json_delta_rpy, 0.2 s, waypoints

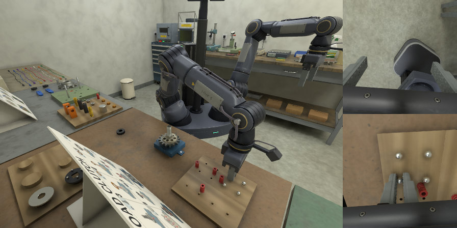R 565 -57 27, 0 0 -100, 68 -74 0, 10. L 272 420 221, 0 0 -100, 48 -88 0, 110. Base. Camera 893 -303 464, -86 13 -49, 15 99 -1

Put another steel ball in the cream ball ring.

{"right": {"position": {"x": -1.8, "y": -1.5, "z": 13.2}, "grip": 0.07}, "left": {"position": {"x": 0.2, "y": 0.0, "z": -0.1}, "rotation": {"roll": 0.1, "pitch": 0.0, "yaw": 0.0}}}
